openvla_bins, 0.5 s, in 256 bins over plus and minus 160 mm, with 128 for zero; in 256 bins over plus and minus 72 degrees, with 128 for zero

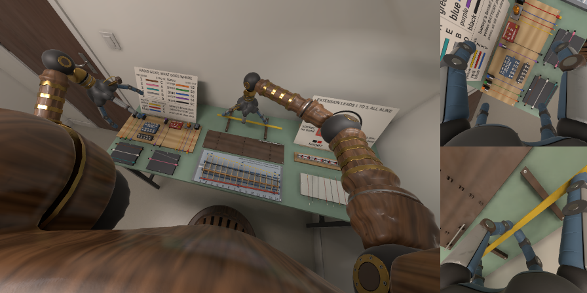R 156 -174 951, 1 49 87, 26 -85 47, 10, tips 0 -15 179, 138 0 164, 0 15 180, -137 0 165. L -487 -200 774, 32 35 88, 79 42 -45, 195, tips 0 110 179, 110 0 179, 0 -110 179, -110 0 179. Base. Camera 1635, 0 -50 -87

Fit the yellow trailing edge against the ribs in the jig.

109 210 81 127 130 130 0 128 128 128 128 128 128 128 128 128 128 128 128 128 128 128 128 128 128 255 128 128 128 128 128 128 128 128 128 128 128 128 128 128 128
